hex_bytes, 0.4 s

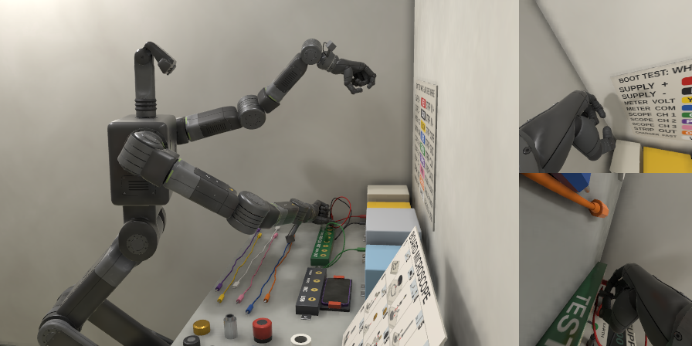R 242 549 1655, 89 41 20, -20 -4 98, 0, tips 15 37 105, 19 57 106, 6 45 62, -10 43 56, -22 42 51. L 345 81 1576, 39 90 -18, -89 33 -32, 8, tips 18 -30 106, 18 -64 108, 6 -43 74, -10 -40 66, -22 -39 59. Base. Camera 1339, -1 21 98, 100 5 0

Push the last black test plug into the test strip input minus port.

7FB80681D800800800FEF8137FF80A800800800800800800800800800800800800800800800800800800E8B800800800800800800800800800800800800800800800800800800
